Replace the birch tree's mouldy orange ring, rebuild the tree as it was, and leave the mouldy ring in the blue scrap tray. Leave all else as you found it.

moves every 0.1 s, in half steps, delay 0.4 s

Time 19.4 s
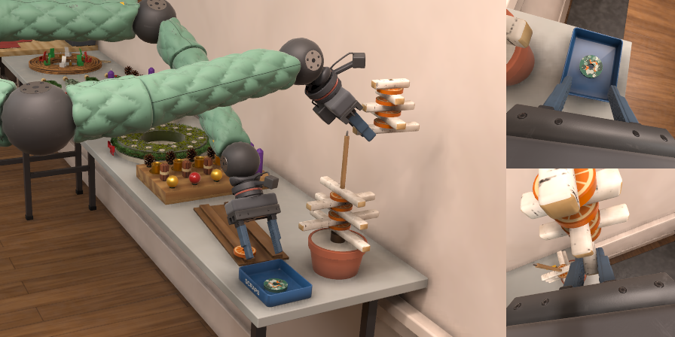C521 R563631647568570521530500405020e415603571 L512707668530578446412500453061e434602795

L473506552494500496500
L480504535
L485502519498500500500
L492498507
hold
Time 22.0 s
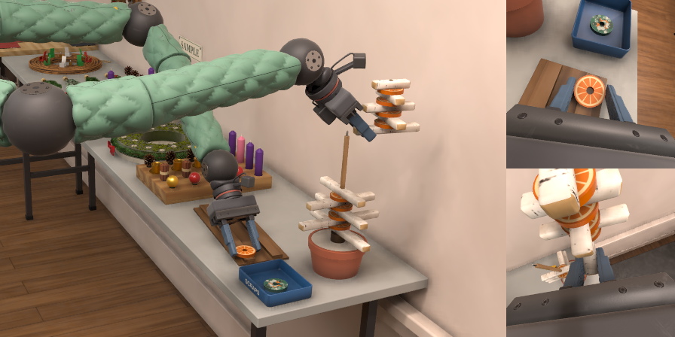C521 R563631647568571521530500405020e415603571 L505718686532571437411500454050e425611811

L534420506
L546416495
L553414493
L553414493e515494479
L552412495500498498500
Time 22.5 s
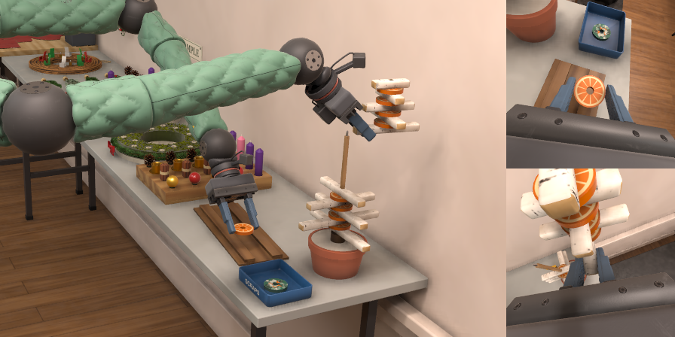C521 R563631647568570521530499405020e415603571 L506703693533571437411500454050e421604818

L553410493
L553412493
L555412493
L554414495
L553414493
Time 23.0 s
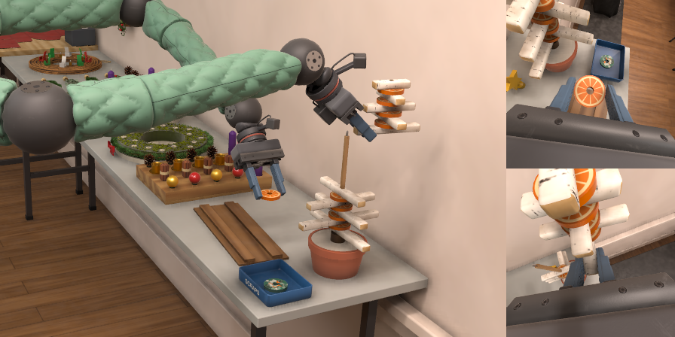C521 R563631647568571521530500405020e415603571 L521681693533571438412500453050e422598816

L553412493e527488452
L550414495
L549416493
L544426495
L534442496
